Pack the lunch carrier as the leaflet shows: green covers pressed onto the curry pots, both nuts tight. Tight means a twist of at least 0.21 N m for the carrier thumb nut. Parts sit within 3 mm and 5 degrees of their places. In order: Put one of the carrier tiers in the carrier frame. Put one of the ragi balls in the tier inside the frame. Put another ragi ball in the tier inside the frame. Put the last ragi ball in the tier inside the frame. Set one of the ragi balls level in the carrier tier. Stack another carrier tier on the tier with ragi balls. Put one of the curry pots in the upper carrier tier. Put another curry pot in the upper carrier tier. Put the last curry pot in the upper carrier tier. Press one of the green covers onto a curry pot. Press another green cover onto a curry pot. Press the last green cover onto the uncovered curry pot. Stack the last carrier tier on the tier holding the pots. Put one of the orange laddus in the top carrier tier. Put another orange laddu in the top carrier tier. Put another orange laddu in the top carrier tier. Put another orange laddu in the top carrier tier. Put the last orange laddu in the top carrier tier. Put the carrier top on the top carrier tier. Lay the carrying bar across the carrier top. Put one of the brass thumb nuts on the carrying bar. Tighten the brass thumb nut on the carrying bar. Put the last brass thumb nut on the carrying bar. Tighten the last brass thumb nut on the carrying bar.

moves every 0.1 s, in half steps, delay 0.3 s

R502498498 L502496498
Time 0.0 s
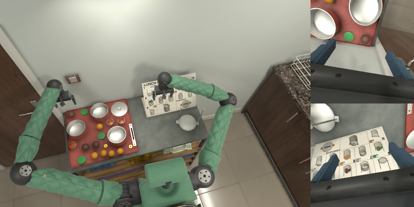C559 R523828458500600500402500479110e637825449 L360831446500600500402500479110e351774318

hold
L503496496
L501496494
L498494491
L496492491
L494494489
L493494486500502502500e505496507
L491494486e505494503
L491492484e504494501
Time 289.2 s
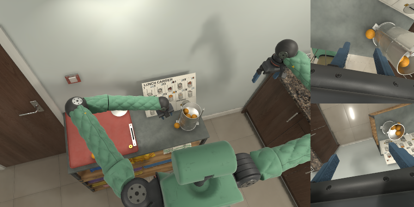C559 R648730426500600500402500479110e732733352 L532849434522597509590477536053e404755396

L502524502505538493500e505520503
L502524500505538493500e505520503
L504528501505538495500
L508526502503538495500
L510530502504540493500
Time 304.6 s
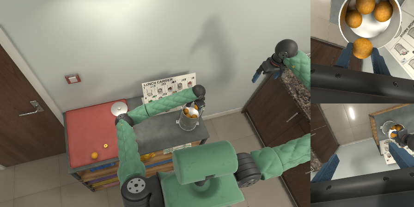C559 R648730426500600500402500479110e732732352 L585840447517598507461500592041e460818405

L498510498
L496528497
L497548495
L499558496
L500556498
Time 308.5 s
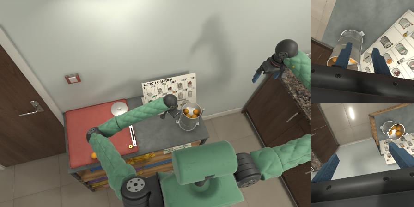C559 R648730426500600500402500479110e732732352 L536836429515598512438500579044e415822382

L390518458498482500500
L390522458498482500500
L392522458500482500500e421476403
L392524458500482502500
L390524458500482502500
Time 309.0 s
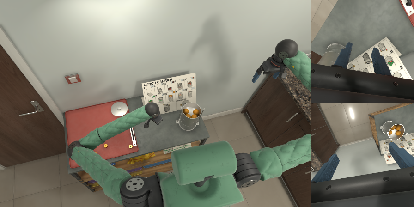C559 R648730426500600500402500479110e732733352 L507841418512598513426500567044e392821358

L390524458498482500500
L388524457498482500500
L392524458500482502500
L390524458500480502500
L390524458500482500500
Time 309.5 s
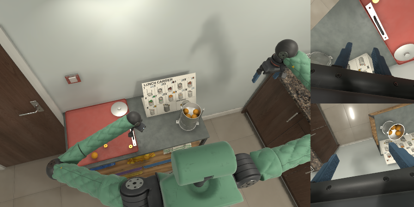C559 R648730426500600500402500479110e732733352 L479848408510599514416500555044e371813330

L390524458500482500500
L390524458500482500500
L390524458498482500500
L388524457498482500500
L392524458500482502500
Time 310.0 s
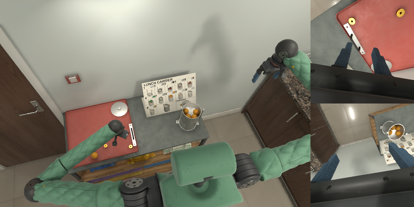C559 R648730426500600500402500479110e732733352 L452854398507599515408500540044e358798301

L390524456500482502500
L390526456500482500500
L398534461500482500500
L407544465500482500500
L432554472500484500500
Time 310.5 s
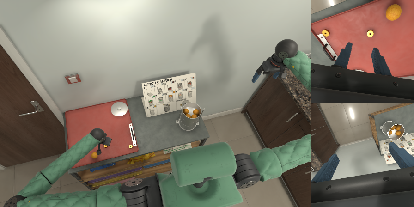C559 R648730426500600500402500479110e732733352 L424861387504599515403500525044e352776278

L457558481500488500500
L482550490500492502500
L493536496500494502500
L498520498500496500500
L500504498500498500500
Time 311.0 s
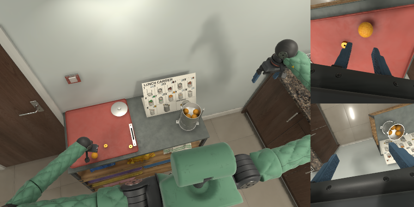C559 R648730426500600500402500479110e732733352 L404872380503599515401501512044e352764269

hold
L502496498
hold
hold
L502498500
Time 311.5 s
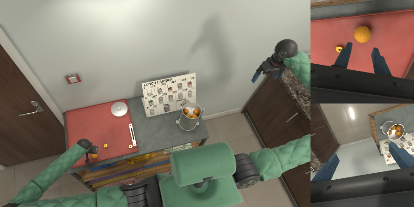C559 R648730426500600500402500479110e732733352 L402879379501599515400500508044e352767270

hold
L502498498
hold
hold
hold
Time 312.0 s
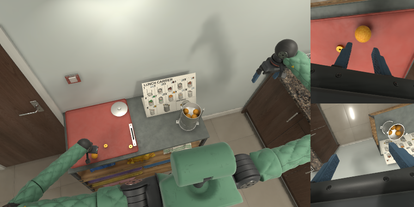C559 R648730426500600500402500479110e732733352 L403879380501599515400500508044e352767270

L501520496500500500512
L501544496
L503558496
L501554496
L501544496
L498526498
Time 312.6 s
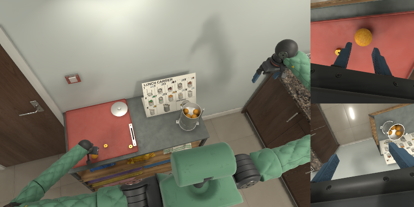C559 R648730426500600500402500479110e732733352 L403884380501599515400500508055e352770271

L500512498
hold
hold
hold
L500496498500500500483
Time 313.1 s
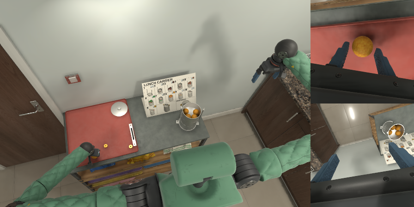C559 R648730426500600500402500479110e732733352 L403893379501599514400500508056e353776273

hold
hold
hold
L500498498
hold
L500490498
